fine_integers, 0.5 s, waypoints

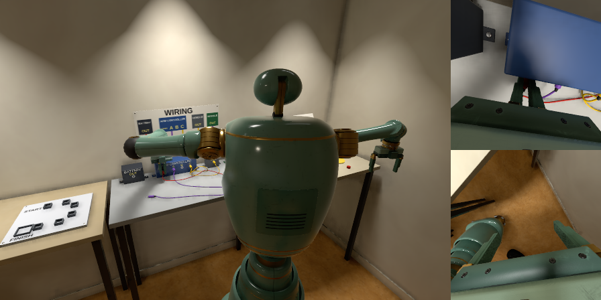R 314 -597 122, 0 0 -100, 0 -100 0, 110. L 423 542 47, 1 0 -100, 41 -91 0, 11. Base. Camera -709 174 646, 93 1 -38, 1 -100 0
31373,-59662,12233,31414,5,-6,11000,42301,54193,4679,-30719,-6572,-121,1112,0,0,0

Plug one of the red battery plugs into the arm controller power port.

31373,-59668,12231,31413,3,0,11000,43357,54713,4635,-30726,-6538,-106,0,-2,-3,0
